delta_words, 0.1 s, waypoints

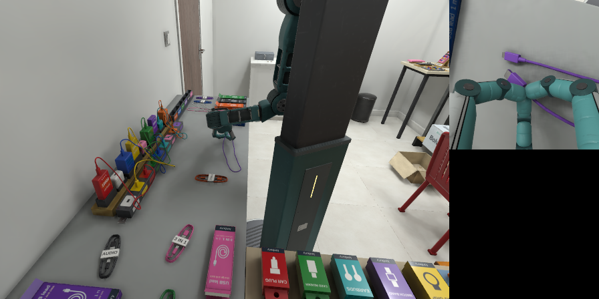R 14 555 1018, 13 87 47, -23 49 -84, 1, tips 0 -6 134, 9 5 136, -8 5 137. Base. Camera 580, 1 53 85, 100 -1 0

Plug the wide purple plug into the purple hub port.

R up 3 tipaway 0 close 1t500504498i492495494m509495493 B500500500
